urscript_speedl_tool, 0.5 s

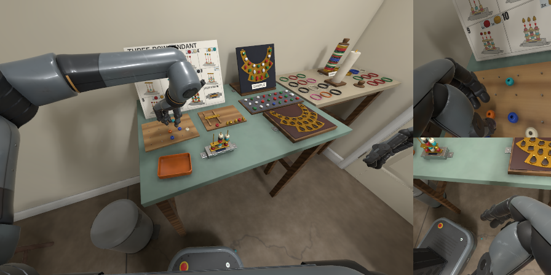R 426 253 150, -44 65 -62, -28 56 78, 96, tips 17 -13 122, 29 106 123, 6 107 125, -18 107 121. L -139 355 427, 0 100 0, 87 0 -50, 23, tips 17 -27 123, 25 -66 124, 6 -67 124, -13 -40 67. Base. Head -2 46. Camera 1267, 0 72 69, 100 0 0

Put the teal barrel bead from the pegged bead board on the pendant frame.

speedl(in_tool([0.000, 0.000, 0.000, 0.00, 0.00, 0.00]), a=5) # right
rq_move(0) # right
set_thumb([0.000, 0.000, 0.000]) # right
set_index([0.000, 0.000, 0.000]) # right
set_middle([0.000, 0.000, 0.000]) # right
set_ring([0.000, 0.000, 0.000]) # right
speedl(in_tool([0.079, -0.066, -0.001, 0.00, 0.00, -0.52]), a=5) # left
rq_move(192) # left
set_thumb([0.000, 0.000, 0.000]) # left
set_index([0.000, 0.000, 0.000]) # left
set_middle([0.000, 0.000, 0.000]) # left
set_ring([0.000, 0.000, 0.000]) # left
set_base([0.000, 0.000, 0.000])
set_head([0.00, 0.00])
